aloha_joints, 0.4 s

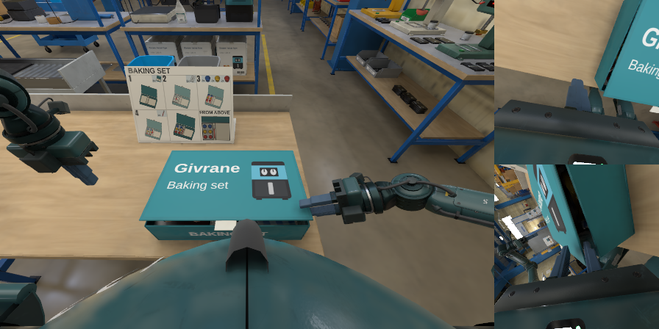R joints 57 78 -90 122 -40 33 -172, 327 -148 133, 7 89 -46, -18 -44 -88, 27. L joints 104 82 -100 121 -86 91 -141, 358 358 213, 0 -1 -100, 1 -100 1, 0. Torso joints 424. Base. Head 0 49. Camera 107 0 549, 66 0 -75, 0 -100 0
[1.807, 1.432, -1.748, 2.112, -1.505, 1.593, -2.455, 0.00, 0.989, 1.358, -1.563, 2.133, -0.694, 0.576, -3.005, 0.24, 0.424, 0.000, 0.000, 0.000, 0.000, 0.851]

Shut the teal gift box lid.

[1.806, 1.432, -1.749, 2.112, -1.506, 1.591, -2.455, 0.00, 0.779, 1.365, -1.353, 2.143, -0.755, 0.575, -3.012, 0.24, 0.424, 0.000, 0.000, 0.000, 0.003, 0.851]
